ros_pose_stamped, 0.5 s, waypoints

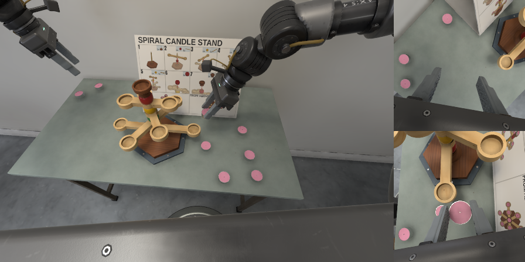R 472 -59 879, -3 49 -87, 100 5 0, 36. L 610 372 976, 11 -28 -95, -92 -39 0, 62. Base. Head -4 55. Camera 122 -4 1268, 57 -4 -82, -6 -100 0
right_pose: {position: {x: 0.4721, y: -0.0594, z: 0.8786}, orientation: {x: -0.666, y: -0.701, z: -0.174, w: 0.185}}
right_gripper: {position: 0.0360}
left_pose: {position: {x: 0.6099, y: 0.3717, z: 0.9761}, orientation: {x: 0.823, y: -0.548, z: 0.126, w: 0.086}}
left_gripper: {position: 0.0618}
base: {forward: 0.0000, left: 0.0000, turn_left: 0.000}
head: {pan: -0.061, tilt: 0.967}

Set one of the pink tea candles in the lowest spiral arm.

right_pose: {position: {x: 0.4694, y: -0.0480, z: 0.8725}, orientation: {x: -0.642, y: -0.722, z: -0.171, w: 0.193}}
right_gripper: {position: 0.0003}
left_pose: {position: {x: 0.6610, y: 0.4493, z: 0.9052}, orientation: {x: 0.937, y: -0.285, z: 0.194, w: 0.057}}
left_gripper: {position: 0.0588}
base: {forward: -0.0001, left: 0.0000, turn_left: 0.000}
head: {pan: -0.058, tilt: 0.966}
